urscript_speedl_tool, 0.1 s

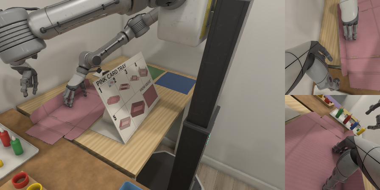R -311 612 867, -1 100 -1, -51 -2 -86, 104, tips 9 -10 133, 25 112 135, 6 112 135, -11 113 131. L -463 482 711, 5 91 -42, 10 -42 -90, 37, tips 13 -14 131, 17 -88 132, 7 -47 79, -11 -43 71. Base. Camera 630, 4 54 84, 100 -7 0

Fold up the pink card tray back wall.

speedl(in_tool([-0.008, 0.001, -0.001, -0.01, -0.10, -0.06]), a=5) # right
rq_move(0) # right
set_thumb([0.000, 0.000, 0.000]) # right
set_index([0.000, 0.000, 0.000]) # right
set_middle([0.000, 0.000, 0.000]) # right
set_ring([0.000, 0.000, 0.000]) # right
speedl(in_tool([0.000, 0.000, 0.000, 0.00, 0.00, 0.00]), a=5) # left
rq_move(152) # left
set_thumb([0.000, 0.000, 0.000]) # left
set_index([0.000, 0.000, 0.000]) # left
set_middle([0.000, 0.000, 0.000]) # left
set_ring([0.000, 0.000, 0.000]) # left
set_base([0.000, 0.000, 0.00])
